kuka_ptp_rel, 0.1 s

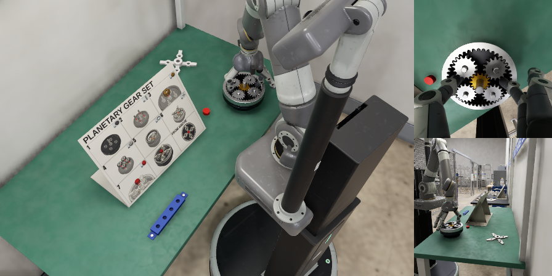R joints -4 22 -30 129 9 38 68, 436 -165 85, 0 -2 -100, -47 -88 2, 86, tips 0 -62 178, 30 103 174, 0 47 182, -30 102 173. Torso joints 796. Base. Camera -269 623 1199, 45 -37 -82, -65 -76 -1

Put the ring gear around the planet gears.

PTP_REL {A1 -0.55, A2 -1.57, A3 -1.01, A4 -0.27, A5 -1.93, A6 2.30, A7 0.09}
GRIP(83.7)
SET_thumb({thumb_x 0.0, thumb_y 11.6, thumb_z -0.9})
SET_index({index_x 0.0, index_y 20.1, index_z -15.1})
SET_middle({middle_x 0.0, middle_y -14.4, middle_z -3.7})
SET_ring({ring_x 0.0, ring_y 21.6, ring_z -15.8})
